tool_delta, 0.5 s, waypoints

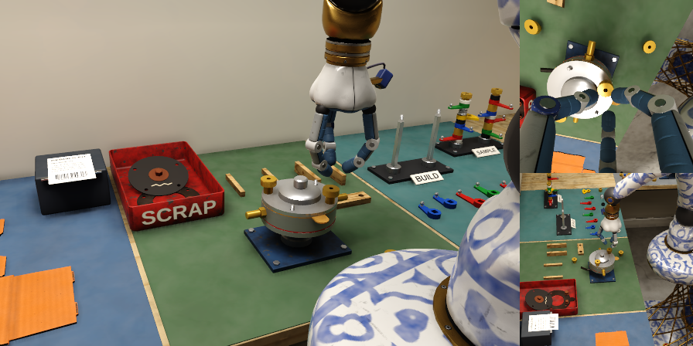R 119 272 629, 0 100 0, 17 0 -99, 23, tips 0 -20 146, 17 5 145, -16 12 146. Base. Camera 429, 1 42 91, 100 -3 0

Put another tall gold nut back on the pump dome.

R537522502499500391514t500494500i506508501m493501501 B500500500
